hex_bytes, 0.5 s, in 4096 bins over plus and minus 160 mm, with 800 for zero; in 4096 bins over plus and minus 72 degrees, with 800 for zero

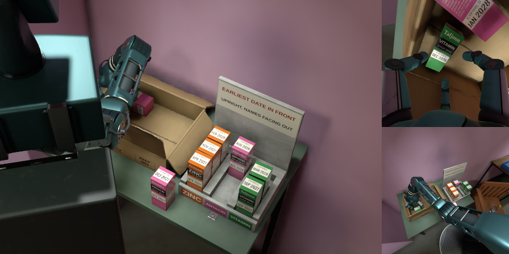R -194 1121 1043, -5 99 -11, 87 -1 -49, 79, tips 0 -48 152, 42 24 152, -41 24 152. Camera 2002, 2 76 65, 100 -3 0

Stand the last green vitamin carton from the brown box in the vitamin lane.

8117F48A67FA8037F575F800800800800800800800800800
